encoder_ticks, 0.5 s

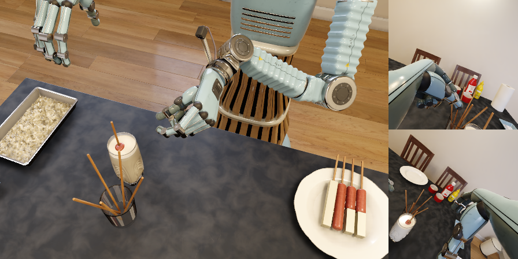R joints 15 98 17 119 -99 68 -141, 497 -338 374, 0 0 -100, 100 0 0, 108, tips 16 23 126, 25 155 127, 7 155 127, -11 156 122, -28 156 103. L joints 43 13 -50 114 -27 -71 118, 560 -137 254, 41 -80 -44, -91 -36 -19, 6, tips 17 -67 128, 16 -109 128, 7 -71 81, -9 -63 71, -21 -61 63. Torso joints 360. Camera 947 61 804, -57 -19 -80, -32 95 0
2215,3162,2239,3406,917,2821,441,108,16,23,126,25,155,127,7,155,127,-11,156,122,-28,156,103,2533,2198,1476,3342,1745,1241,3392,6,17,-67,128,16,-109,128,7,-71,81,-9,-63,71,-21,-61,63,360

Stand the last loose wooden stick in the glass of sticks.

2215,3162,2238,3406,916,2821,441,108,16,23,126,25,155,127,7,155,127,-11,156,122,-28,156,103,2484,2233,1457,3509,1736,1142,3345,3,16,-69,128,16,-108,128,7,-69,81,-9,-63,71,-20,-61,63,359
